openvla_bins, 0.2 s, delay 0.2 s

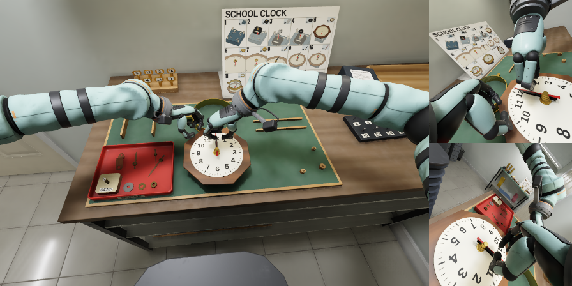R 13 -11 522, -4 60 80, -100 -1 -4, 3, tips 15 29 90, 16 51 91, 6 37 59. L -51 -29 556, 37 74 57, -56 66 -49, 8, tips 14 -25 91, 15 -54 92, 5 -37 62. Base. Head -5 46. Camera 519, 1 -58 -81

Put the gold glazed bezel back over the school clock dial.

139 109 142 122 157 176 51 128 128 128 128 128 128 128 128 128 118 104 144 135 86 101 49 128 128 128 128 128 128 128 128 128 128 128 128 128 128
